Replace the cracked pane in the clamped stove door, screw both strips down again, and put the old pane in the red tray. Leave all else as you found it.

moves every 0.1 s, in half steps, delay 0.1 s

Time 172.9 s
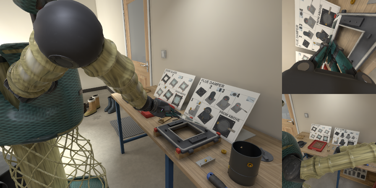C519 R544599440578549538456587478004e472498326

hold
R497496500
hold
hold
hold
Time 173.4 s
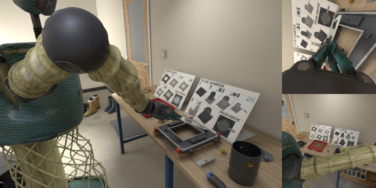C519 R545602440578550538456587478004e473500327

hold
hold
R500498500
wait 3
R498508499501502498500
R498518499
R501518498
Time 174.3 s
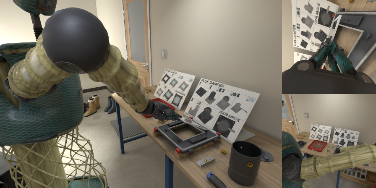C519 R545602440578550538455587478004e474501326

R504512501
R503508503
R503506505
hold
R502500501
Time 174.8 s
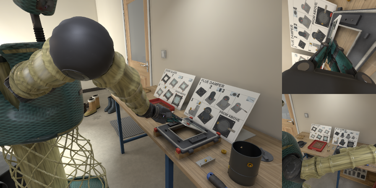C519 R546606440578550538455587479004e475504327

hold
hold
R499498502500500500529
hold
hold
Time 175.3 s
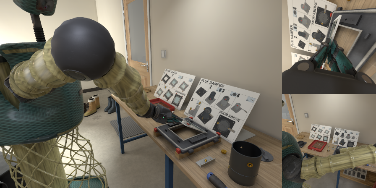C519 R546607440578550538455587479008e476504328

hold
hold
hold
hold
R500502500496500505500
R500504500493500512500
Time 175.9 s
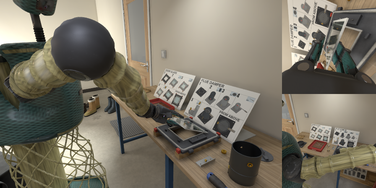C519 R546607440578550538455587478035e476504327

R499502502489500520500e505444535
R497504500487500526500
R497506500486500527500
R498506499485500529500
R496506499483500530500
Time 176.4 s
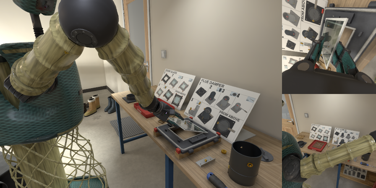C519 R546609440566568532439573470035e477489338

R494508498483500530500
R493508497485502529500
R494508495486502524500
R494506495488500518500
R495506496492500514500
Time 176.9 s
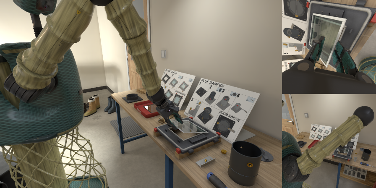C519 R544611439547586523423552463035e479464368

R497504497
R498502499497500503500
hold
hold
R497510500
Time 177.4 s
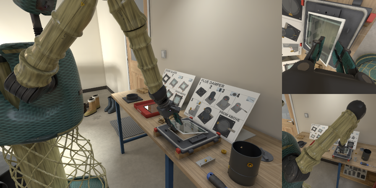C519 R543612439542588521421547461035e478458381

R497520500
R498524499
R498522499
R497522500
R497520500
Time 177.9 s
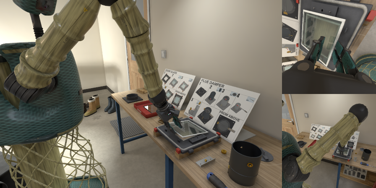C519 R542617439542588520420547461036e481462378

R498518499
R498518499
R499514502
R497512500
R494506498
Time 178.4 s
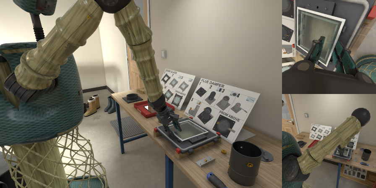C519 R542622438542588520421547461035e484468375

R490502497
hold
hold
R500500500
hold
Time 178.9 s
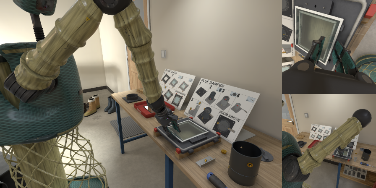C519 R541623438542588521421547461035e484469372

hold
hold
R502476501
R506454505498494499540
R522444520494474498540
R544448538488452496540
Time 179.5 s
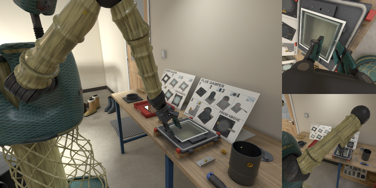C519 R542617438542588522423547457051e482464375

R561460549485436493540
R564474551485430493500
R561480552485428493500
R557480551483428492500
R553480553483428492500
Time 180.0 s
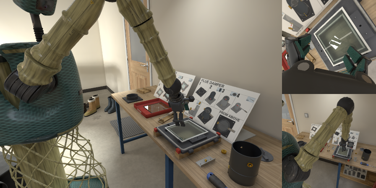C519 R557608451530590532466542415103e480455402

R547480553485428490500
R541484551486430492500
R535488549485430493500
R528492551483428492500
R521498553483428492500
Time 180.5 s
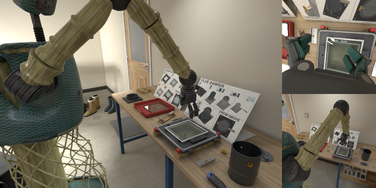C519 R569603465514593533532528409103e485460415

R513504551486430492500e518532535
R507512549486430492500e517532537
R500518548483428492500e518534535
R494524549483428492500e518534538
R488534550483430492500
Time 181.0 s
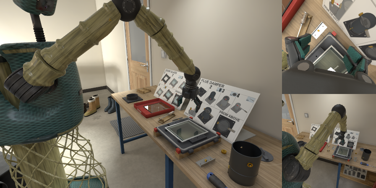C519 R572606478501597524584512448103e490469424

R483542550485430493500
R477550548485428493500
R474556546485428490500
R472560544485432490500
R473558543486438492500
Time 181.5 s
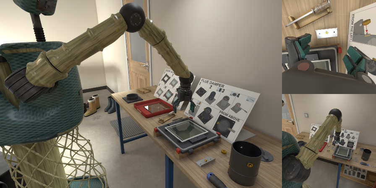C519 R566619491498600508599501512103e494479436

R478546534489452494500
R485532522493468497500
R492514509497484497500
hold
R500500500500500500500
